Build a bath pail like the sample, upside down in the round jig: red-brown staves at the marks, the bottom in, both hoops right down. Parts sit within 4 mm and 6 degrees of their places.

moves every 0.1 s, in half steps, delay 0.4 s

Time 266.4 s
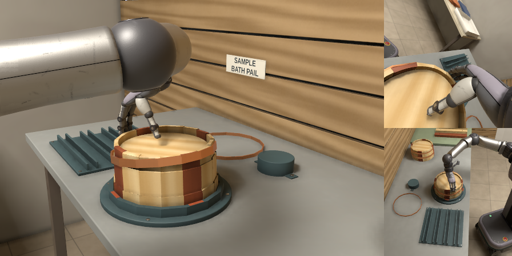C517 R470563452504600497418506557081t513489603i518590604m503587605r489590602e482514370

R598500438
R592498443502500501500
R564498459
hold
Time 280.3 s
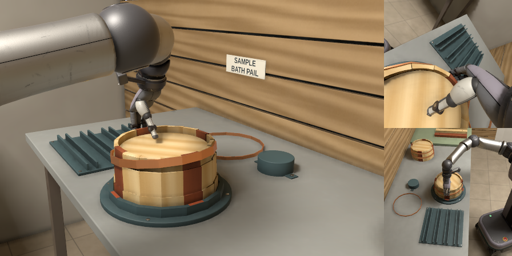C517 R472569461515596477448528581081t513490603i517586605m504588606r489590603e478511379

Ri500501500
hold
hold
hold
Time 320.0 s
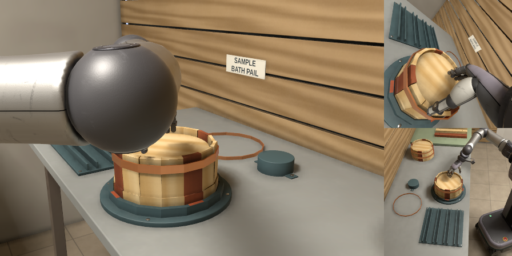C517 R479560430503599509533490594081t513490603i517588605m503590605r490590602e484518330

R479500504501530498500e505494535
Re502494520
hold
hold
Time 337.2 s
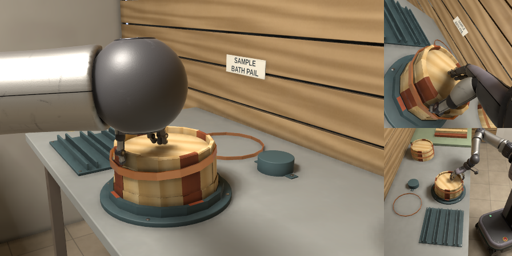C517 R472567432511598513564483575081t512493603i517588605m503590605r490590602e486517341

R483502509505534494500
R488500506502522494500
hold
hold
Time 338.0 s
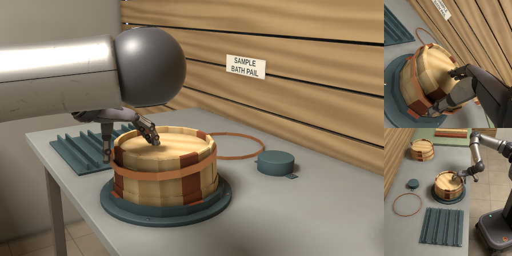C517 R467568435521597512584476549081t512489603i517588605m503590605r490590602e485516359

R499500502
hold
hold
R499500502
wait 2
R498506496507496488500
R498512493513492480500
R501510496513492480500
R504504501
R506500505
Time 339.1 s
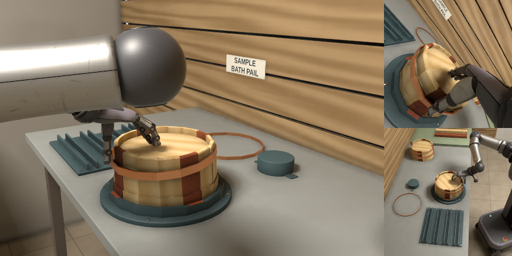C517 R467568435521597512583475549081t512489603i517588605m503590605r490590602e485516360

R508500506501500498500
R508500506
R508500506
Rt500503501
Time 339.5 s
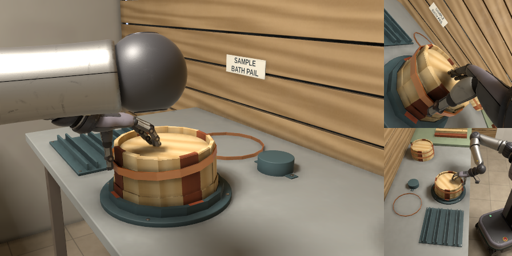C517 R468570435530593520578464551081t512489603i517588605m503590605r490590602e485518359

Rt500505502
hold
Rt500507502
Rt500507502
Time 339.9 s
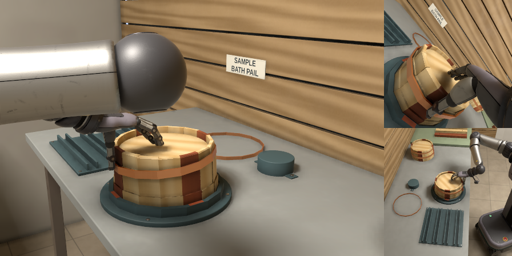C517 R470570435530593520578464550081t513486602i517588605m503590605r490590602e485518359

Rt500508503
Rt500509503
R502500501t500509503
R506500502t500509503
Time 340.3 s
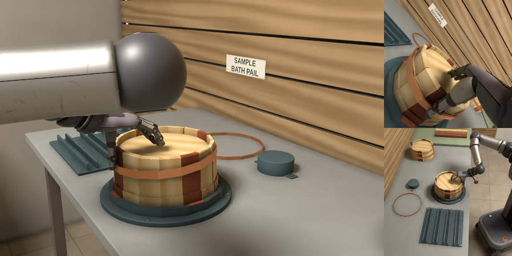C517 R470570436530593520578464550081t513486602i517588605m503590605r490590602e485518359

R509500502t499510503
R512500502
R513500503t499511503
R515500504t499511503
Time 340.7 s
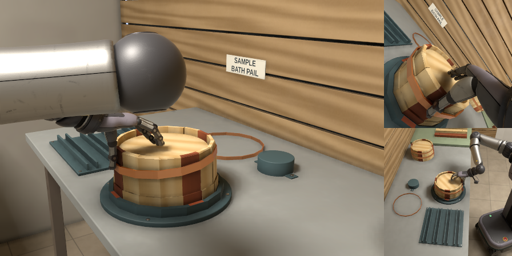C517 R470570435530593520578464550081t513487602i517588605m503590605r490590602e485518358

R516500505t499510503
R515502504t498509503
Rt497507502
Rt496506502
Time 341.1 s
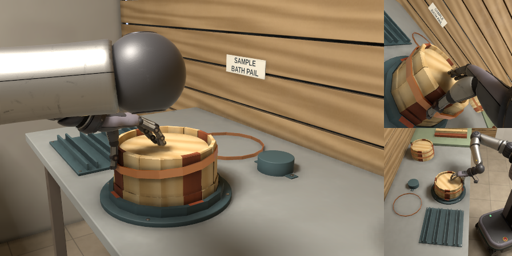C517 R471569435530593520578464551081t513485601i517588605m503590605r490590602e485518357

Rt495505501
Rt495504501
Rt494504501
Rt494503501
Rt495503501
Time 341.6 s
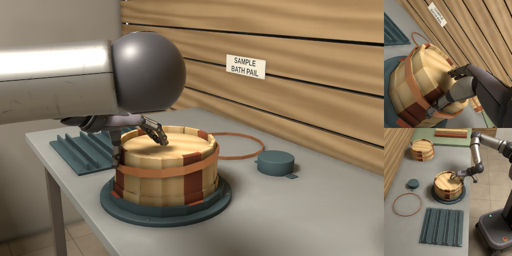C517 R472569435530593520578464551081t515485601i517588605m503590605r490590602e486518357

R496500499
R487500497497500500500
R480496497494500508500
R480488497490500515500
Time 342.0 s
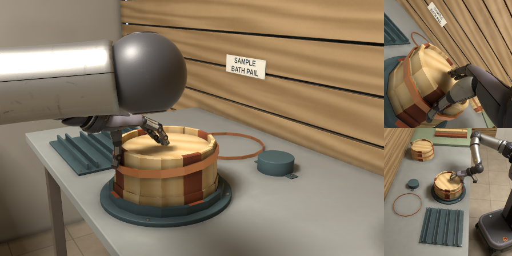C517 R472569435530593520578464550081t511481598i517588605m503590605r490590602e486518357

R487470500484500526500t501502501
R501456506479500532500t503503503
R526452516479508532500t504503503
R551458526485518529500t503503503e497486503
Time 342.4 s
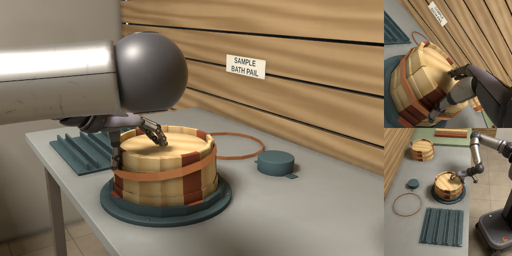C517 R470569435528594518579467551081t508484599i517588605m503590605r490590602e485517357

R580472538490530522500
R602486546492538517500
R615494548494542513500
R615498548496542512500
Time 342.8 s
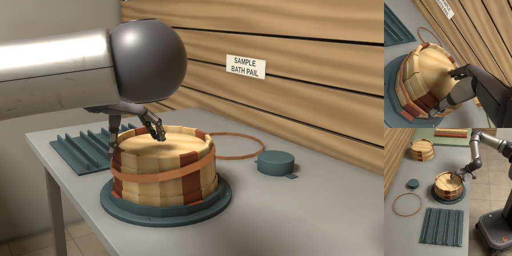C517 R472563436511599506585487551081t511488603i517588605m503590605r490590602e485513356

R595504538495534519500
R570510528496522525500
R540508514497512520500e495512522
hold
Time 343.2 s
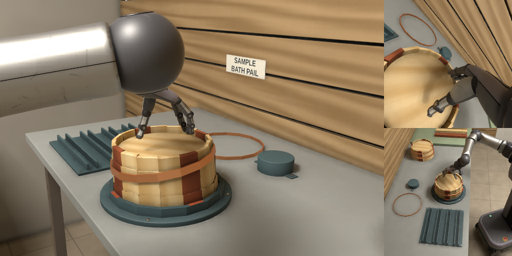C517 R489560444500600500595500531081t512489603i517588605m503590605r490590602e484512363

hold
hold
hold
hold
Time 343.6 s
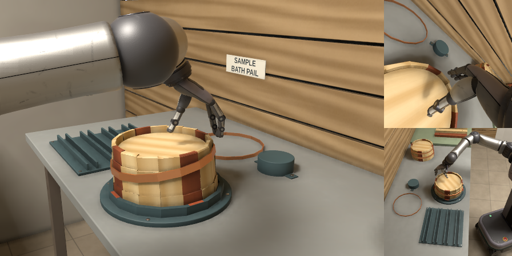C517 R501562448487599498597513518081t512489603i517588605m503590605r490590602e483513368

R493506505500510500500
R487512510500520500500
R483512509500520500500
R482506503
R483504499
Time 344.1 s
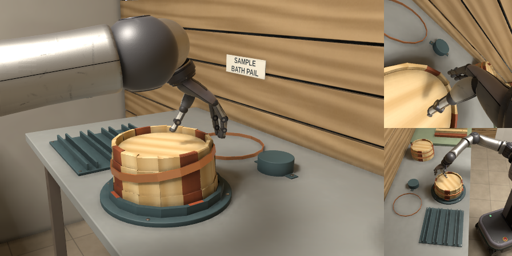C517 R501562448487599498598513517081t512489603i517588605m503590605r490590602e482513369

R487504497
R491506498
R494508498
R496510499
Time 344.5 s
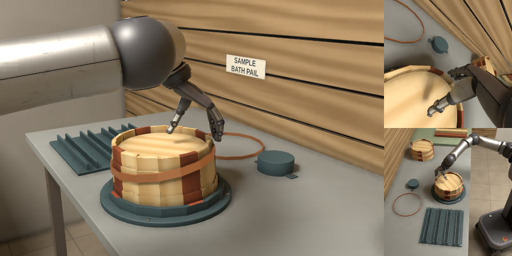C517 R498564450486599499599514508081t512489603i517588605m503590605r490590602e482513371

R498510499499500502500
R500514500499500504500i501501499
R500516500499500507500
Ri501502499m500499501
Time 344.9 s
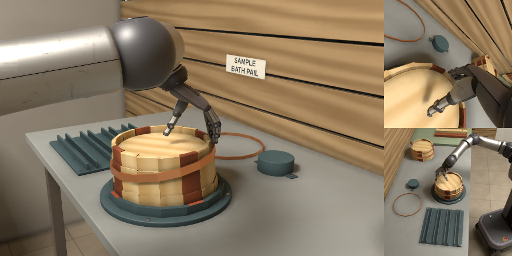C517 R497565449487599499599513508081t512489603i517588604m503590605r490590602e482514371

hold
hold
R500504503499498507500i500502499
R503506503499498514500
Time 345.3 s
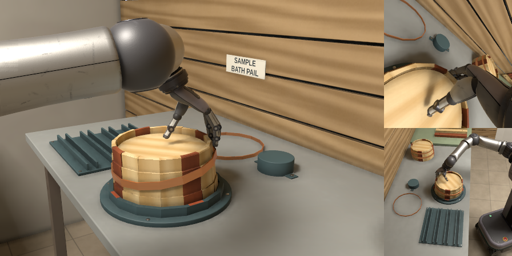C517 R498567449485599499599515508081t512489603i518588604m503590605r490590602e482514371

R506510502499498520500
R507510503498500524500m501500500
R509512502497500526500m501500500
R507512501497500529500i500502499
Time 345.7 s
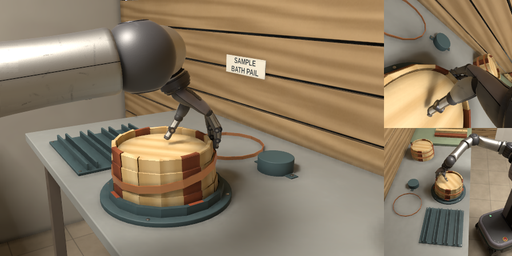C517 R498567449483598499598517508081t512489603i518589604m503590605r490590602e482515372

R507512501499500530500
R507514501499500530500i500503499
R507514501497500529500
R506516499497500529500m499499500
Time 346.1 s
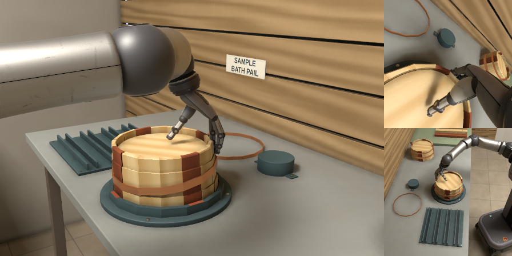C517 R499569450469595497595531508081t512489603i518587605m504590605r490591602e481516373

R507516501496500527500i500501500
R507514501497500526500
R504510501498500524500i500499500
R503514500498500524500m500499501
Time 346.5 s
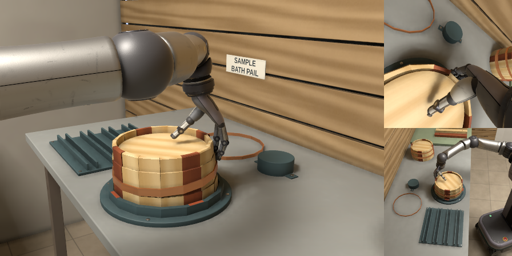C517 R501571450453588496588547507081t512489603i518590604m504591605r490591602e480518376

R501510498499500517500
hold
R493508499m499501502
R493508499499500504500
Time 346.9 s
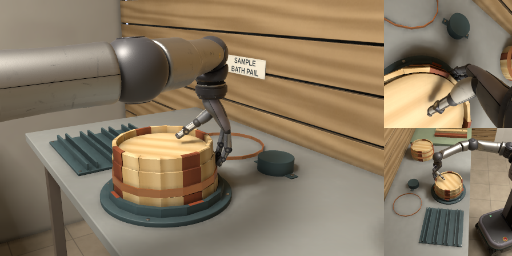C517 R502572450441580495580559506081t512490603i518589604m503590604r490591602e478521381

Rm499502502
Rm499503501
hold
Rm499504501
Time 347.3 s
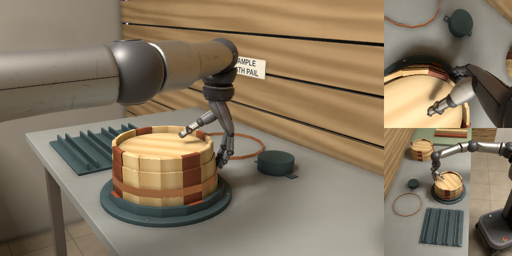C517 R503572450437578495577563507081t512489603i518589604m504588605r490591602e477521383

hold
Rm499504501
Rm499505500
hold
Rm499505500
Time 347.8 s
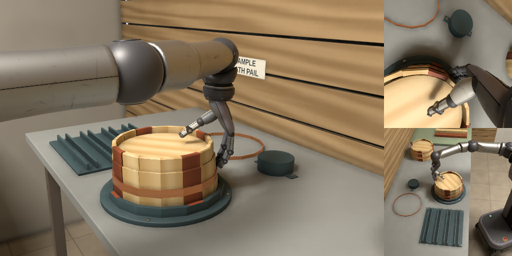C517 R503572450437578495578563507081t512489603i518589604m503588606r490591602e477521383

Rm499505500
Rm499505500
Rm499506500
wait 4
Rm500506499
Rm500507499
hold
hold
Rm500497500
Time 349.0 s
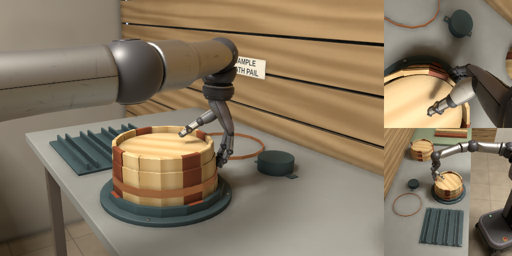C517 R503572450437578495577563507081t512489603i518589604m503589606r490591602e477521383

Rm500495500r500498500
hold
Rm500496501
Ri500498501m500496501r499497501
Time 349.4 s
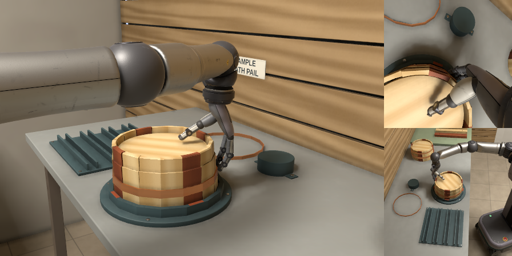C517 R503574450436577495577564506081t512489603i518590604m503595605r490592602e477522383

Rm500495501
hold
Ri499498500m500495501r500497502
Ri499497500m500495501r500497502
Rm500494501
Ri500496501r500496501
Ri500494502
Ri500493502m500494501
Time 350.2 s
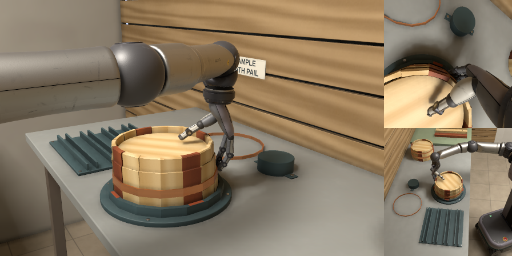C517 R503574450436577495576564506081t512489603i518589604m503592605r489591602e477522383

Ri500492502
Ri500491502
Ri499490502m500495501
Ri499489503
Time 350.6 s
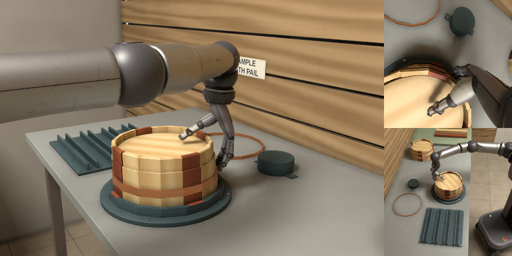C517 R503574450436577495577564506081t512489603i518587604m503590605r490590603e477522383

Ri499488503
Rm500495501r499498500
hold
Rm500496501r500499500
hold
Rm500497501r500500499
hold
hold
Ri500489502r500501500
hold
Rm500497500
hold
hold
Rm500498500
hold
hold
Ri499489502
hold
hold
hold
hold
Rm500498501
hold
hold
hold
hold
Ri499489502m499498500
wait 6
Rm500498500
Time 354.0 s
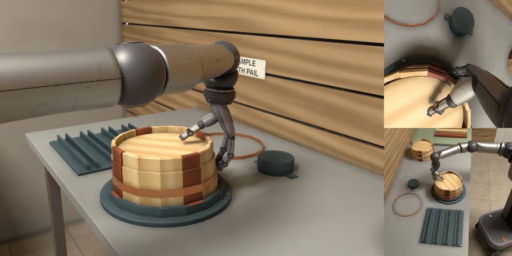C517 R504574450436577495577564506081t512489603i517586605m503589605r489590602e477522383

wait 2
R493496499
R497496500
R499496502498500499500
R500494503499500494500m500499500
R497488500500500484500m500501500e508496483
R494482501503498471500e519490467
R490480500504498463500
R488478498504500460500i500498500
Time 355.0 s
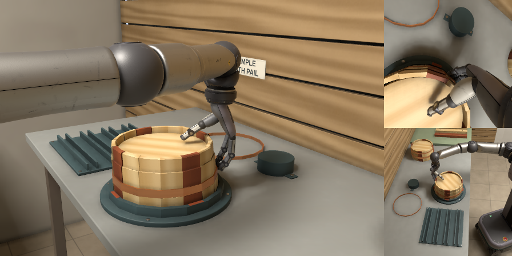C517 R504574450437577495577563506081t512489603i517583606m503588605r489590602e476522384

R487476500504500460500
R487472500503500458500i500503500
R487464500504500457500i501510499
R486456499504500457500i501512498
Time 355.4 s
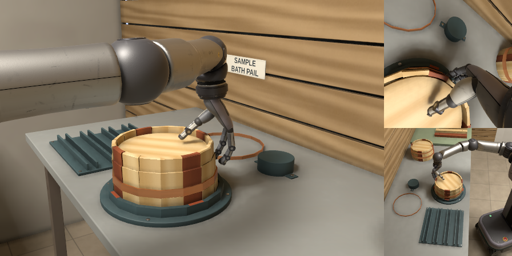C517 R504571450453588496588547507080t512489603i517576607m503589605r489590602e480519378

R484454497503500458500i501509498
R475456496503502461500
R444468493501506470500i500502499e498486499
R411482490501512480500e495492509
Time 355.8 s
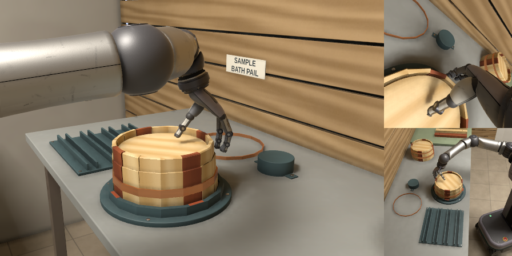C517 R503566450477597498597523508081t512489603i517584606m503589605r489590602e481514373

R387492491500516487500e491496521
R378496489500518490500e485488532
R375498490500518490500e476470540
R381498489499516489500e464454551
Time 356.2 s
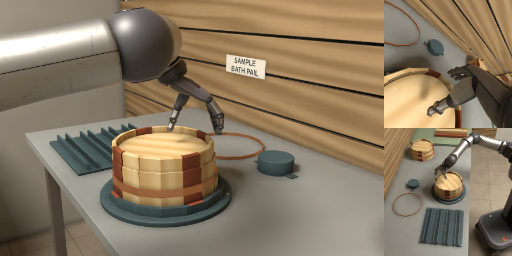C517 R495561449496600500600504505081t512489603i518588604m503589605r489590602e481511372

R402504491498512483500e457450553
R430510495498508478500e456456552
R461510497498504480500
R483504499499502489500
